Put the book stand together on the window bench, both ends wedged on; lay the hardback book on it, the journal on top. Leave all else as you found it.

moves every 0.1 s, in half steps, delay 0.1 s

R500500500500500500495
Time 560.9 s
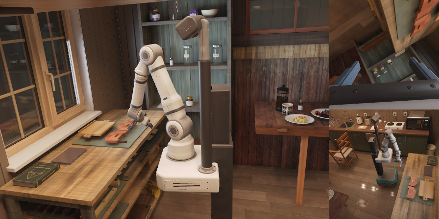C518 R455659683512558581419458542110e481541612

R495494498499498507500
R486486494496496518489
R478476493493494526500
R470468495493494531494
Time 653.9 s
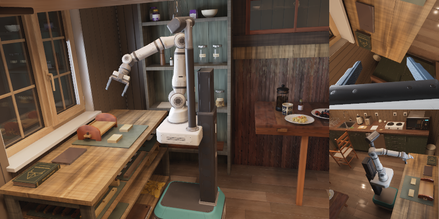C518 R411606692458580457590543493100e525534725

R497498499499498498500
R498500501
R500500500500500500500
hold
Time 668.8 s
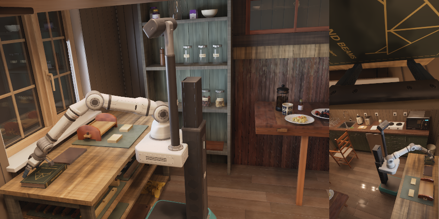C518 R288702617440579512479500402100e394602631

R604506475500494496500
R605504477499494494500
R607504480
R606504483500498496500
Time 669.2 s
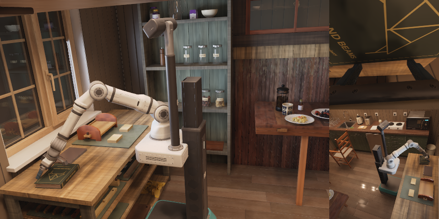C518 R312702611442581509484500401100e403584627

R606504483500498496500
R605504485500500496500
R606504487500502496500
R606504487500502496500
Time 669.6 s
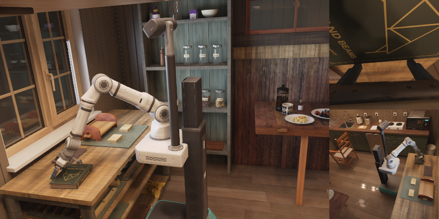C518 R331702608443582508485500401100e410577625

R604504488500504496500
R604504488502506495500
R604504488502508495500
R603504489500508496500
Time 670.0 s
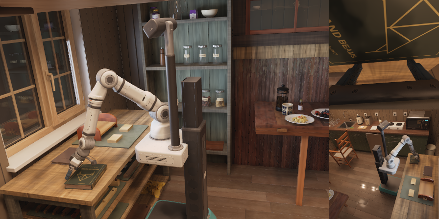C518 R353702605445583510481500402100e418570620

R592504490500508496500
R577504491501508497500
R563502492501508497500
R554500494501508497500
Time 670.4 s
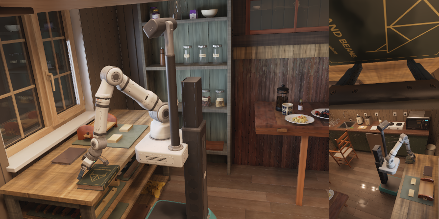C518 R372702603448584513475500403100e428565614

R524480499
R501460502502500499496
R503446496507490501500
R518446486513482502490
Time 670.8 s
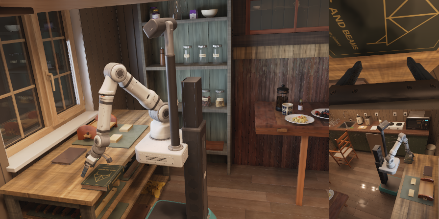C518 R375697603448584515474501403100e431561615

R532454479518478504500
R536464479521474505495
R537472476523472506500
R538476478523474506495
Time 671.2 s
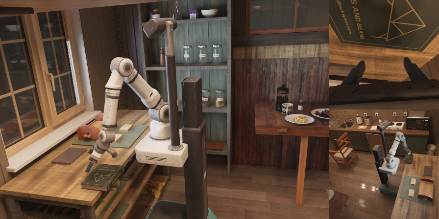C518 R382687598443580517491514401085e441555615

R537482476524474503500
R538486478524474503496
R540492477524474503500
R539496475524474503495
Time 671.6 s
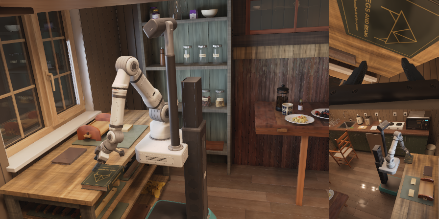C518 R392683592436575519512534407076e450553610

R539498475524474503500
R539498475524476503496
R539498475526476502500
R539498475526476502496
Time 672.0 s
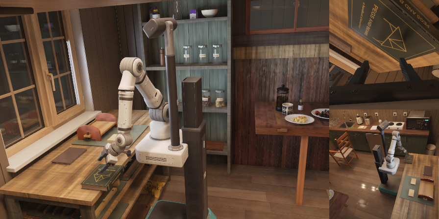C518 R399683588431570520526549417067e455555606

R537500476524476503500
R536504479524476503500
R534510480527478504500
R532514479529478503497
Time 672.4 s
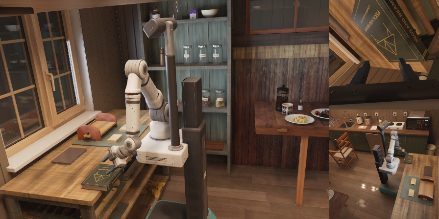C518 R408684583426564520538564434063e461557599

R530520480529480503500
R529522482529480503500
R527526483529482503500
R526530484530482505500
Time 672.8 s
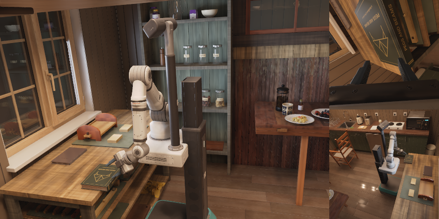C518 R414688578421557522545578456060e466563590

R525532483531482504500
R526532484530484505500
R522526486525486505500
R515520490520490503500
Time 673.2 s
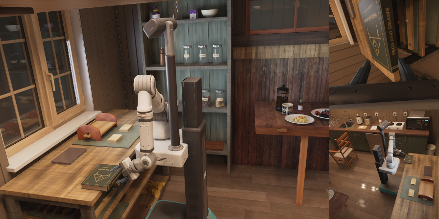C518 R420696575416548524545588483060e473576578

R508510494510494502500
hold
hold
hold
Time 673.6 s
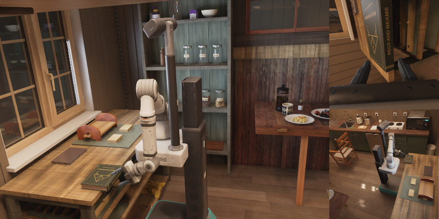C518 R422697574415546524545589488060e474578577

R497508515503500510500
R493518531506500520500
R493524538507500526500
R493524542509502529500
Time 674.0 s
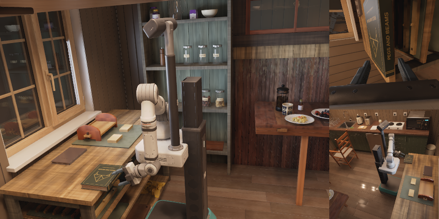C518 R421699578411538525536593490060e474583573

R491524543509502529500
R486522539509500529500
R477514530506500524500
R468506521505500518500
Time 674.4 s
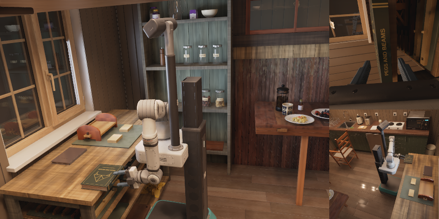C518 R417705587405514528514599496060e473603564

R463502515506500515500
R463502511505500513500
R464500510502500512500
R467498510504500512500
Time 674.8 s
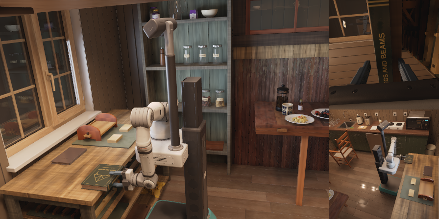C518 R409705590404503528503600499060e464610564

R480500506
R494500501501500502500
R495500503
R498500501500500500500
